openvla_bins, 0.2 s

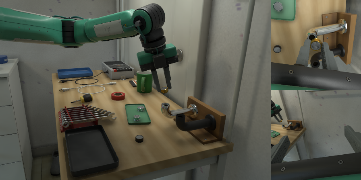R -107 24 28, 74 -14 66, 68 17 -72, 110. L 88 -12 689, 25 87 42, 96 -27 -2, 23. Camera 354, 1 -95 -32

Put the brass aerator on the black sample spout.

127 128 127 128 128 128 255 143 137 100 111 73 131 0
